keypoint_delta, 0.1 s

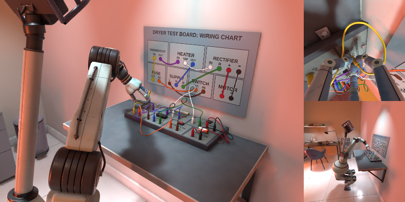R -20 435 1120, 68 74 1, 74 -68 3, 8, tips 0 -12 145, 12 5 146, -10 4 146. Base. Camera 505, 0 36 93, 100 -1 0

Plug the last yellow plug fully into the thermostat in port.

R500503502503496499491508499t500505497i489495494m511495494
